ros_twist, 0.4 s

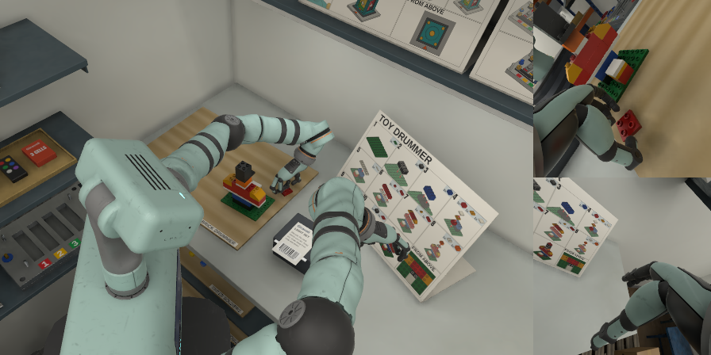R 461 86 326, 0 0 -100, 100 0 0, 81, tips 13 -10 103, 18 89 104, 3 90 105. L 356 547 16, 0 -1 -100, 86 51 0, 28, tips 13 -11 91, 13 -67 91, 5 -37 63. Base. Camera 194 -455 1140, 7 68 -73, 100 -9 1

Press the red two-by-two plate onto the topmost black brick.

right_twist: {linear: {x: 0.000, y: 0.000, z: 0.000}, angular: {x: 0.00, y: 0.00, z: 0.00}}
right_gripper: {position: 0.081}
right_thumb: {thumb_x: 0.000, thumb_y: 0.000, thumb_z: 0.000}
right_index: {index_x: 0.000, index_y: 0.000, index_z: 0.000}
right_middle: {middle_x: 0.000, middle_y: 0.000, middle_z: 0.000}
left_twist: {linear: {x: 0.001, y: -0.001, z: -0.021}, angular: {x: 0.00, y: 0.00, z: 0.00}}
left_gripper: {position: 0.019}
left_thumb: {thumb_x: 0.000, thumb_y: -0.007, thumb_z: 0.000}
left_index: {index_x: 0.003, index_y: 0.015, index_z: 0.002}
left_middle: {middle_x: 0.000, middle_y: 0.000, middle_z: 0.000}
cmd_vel: {linear: {x: 0.000, y: 0.000}, angular: {z: 0.000}}
